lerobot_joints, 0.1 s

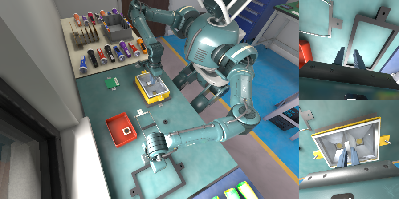R joints 105 15 -101 105 -78 80 89, 376 5 90, 0 -1 -100, -1 -100 1, 12. L joints 92 47 -98 62 94 -85 14, 571 392 46, 0 1 -100, 1 100 1, 29. Torso joints 248. Base. Camera 677 506 690, -30 -52 -80, -90 44 5
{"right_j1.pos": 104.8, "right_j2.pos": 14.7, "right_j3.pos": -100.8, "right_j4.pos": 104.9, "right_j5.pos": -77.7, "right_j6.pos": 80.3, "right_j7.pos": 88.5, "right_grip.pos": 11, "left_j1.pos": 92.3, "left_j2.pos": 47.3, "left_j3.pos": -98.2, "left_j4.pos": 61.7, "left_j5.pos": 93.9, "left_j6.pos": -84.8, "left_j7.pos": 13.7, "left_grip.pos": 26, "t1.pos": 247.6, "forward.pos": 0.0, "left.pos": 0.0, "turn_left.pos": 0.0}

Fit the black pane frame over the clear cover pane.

{"right_j1.pos": 104.1, "right_j2.pos": 14.4, "right_j3.pos": -101.5, "right_j4.pos": 104.9, "right_j5.pos": -78.6, "right_j6.pos": 79.6, "right_j7.pos": 88.7, "right_grip.pos": 7, "left_j1.pos": 90.4, "left_j2.pos": 47.6, "left_j3.pos": -98.2, "left_j4.pos": 62.0, "left_j5.pos": 93.4, "left_j6.pos": -83.0, "left_j7.pos": 13.3, "left_grip.pos": 26, "t1.pos": 247.6, "forward.pos": -0.1, "left.pos": -0.2, "turn_left.pos": 0.0}
